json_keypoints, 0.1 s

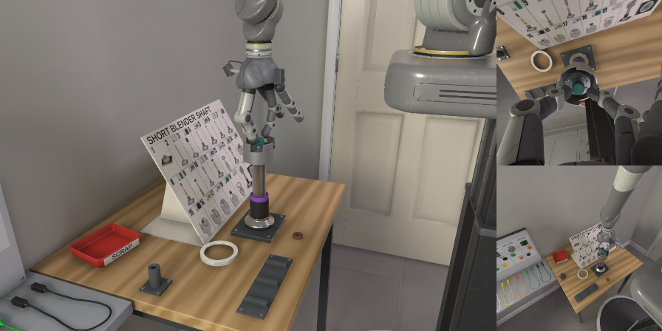R 441 27 1044, 0 0 -100, -33 -94 0, 25, tips 0 -25 176, 30 125 157, 0 23 178, -30 124 157. Base. Camera 142 885 1326, 33 -86 -38, -94 -35 -1
{"arm": {"points": [440.9, 27.4, 1164.1, 448.3, 48.4, 1044.1, 433.4, 6.4, 1044.1], "thumb": [0.0, -25.1, 175.6], "index": [30.3, 124.8, 156.7], "middle": [0.0, 22.7, 178.0], "ring": [-30.3, 124.4, 157.3]}, "base": [0.0, 0.0, 0.000]}

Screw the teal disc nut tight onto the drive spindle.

{"arm": {"points": [440.7, 27.4, 1155.5, 446.8, 45.0, 1035.5, 434.7, 9.9, 1035.5], "thumb": [0.0, -21.1, 175.6], "index": [30.3, 125.4, 156.5], "middle": [0.0, 18.2, 178.0], "ring": [-30.3, 124.4, 157.5]}, "base": [0.2, 0.0, 0.000]}
